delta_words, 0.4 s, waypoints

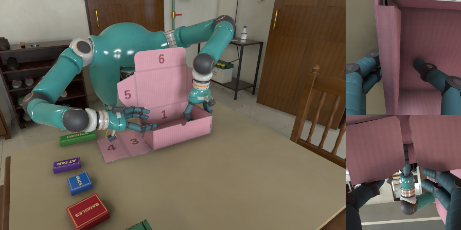R -83 379 696, 85 25 46, -45 -11 89, 56, tips 0 -37 146, 12 36 147, -12 36 147. L 93 440 801, -5 100 8, -89 -1 -46, 31, tips 0 24 145, 12 -25 147, -12 -25 147. Base. Camera 475, 0 46 89, 100 0 0

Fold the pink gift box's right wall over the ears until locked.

R left 1 down 4 tipaway 0t500499500i500500500m500500500 L right 4 away 1 tipnear 1 tipleft 1 close 11t500492500i500502500m500503499 B500500500
